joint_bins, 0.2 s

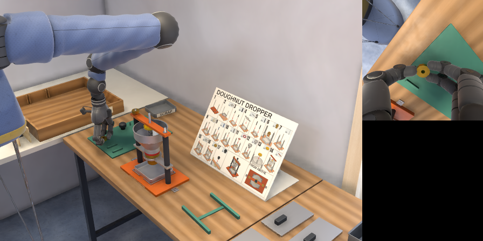R joints 82 5 -119 100 -62 -13 148, 581 120 38, 0 0 -100, 81 58 0, 18, tips 0 -23 158, 15 19 159, -15 17 160. Torso joints 888. Base. Camera -269 -1366 1036, 58 66 -48, 74 -67 -3

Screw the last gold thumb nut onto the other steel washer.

137 132 127 139 128 132 114 6 128 128 128 128 128 128 128 128 128 128 128 128 128
